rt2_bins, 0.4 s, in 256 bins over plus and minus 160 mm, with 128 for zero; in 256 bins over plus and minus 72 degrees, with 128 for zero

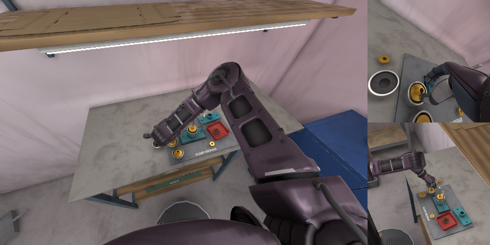R 460 10 978, 0 -1 -100, 93 -38 0, 28, tips 13 19 105, 20 59 106, 5 59 106, -8 33 55, -18 32 50. Base. Head -7 52. Camera 126 -10 1522, 62 -7 -78, -12 -99 0

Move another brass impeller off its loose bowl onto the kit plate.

0 127 128 110 128 128 128 168 128 128 128 128 128 128 128 128 128 128 128 128 128 128 128 128 128 128 128 128
